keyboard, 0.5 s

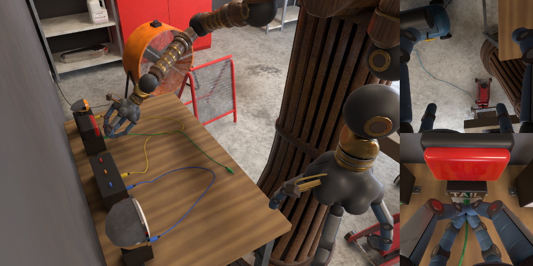R -411 837 1027, -64 67 -37, 6 53 85, 6, tips 0 -12 177, 11 0 176, 0 14 179, -14 -1 178. L 256 543 366, 1 100 0, -89 0 45, 195, tips 0 110 179, 110 0 179, 0 -110 179, -110 0 179. Camera 898, -1 63 77, 100 1 0

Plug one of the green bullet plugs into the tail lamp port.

R> d10 r2 w7 z15 thumb 0 -9 2 index 12 0 3 middle 0 14 3 ring -12 0 4
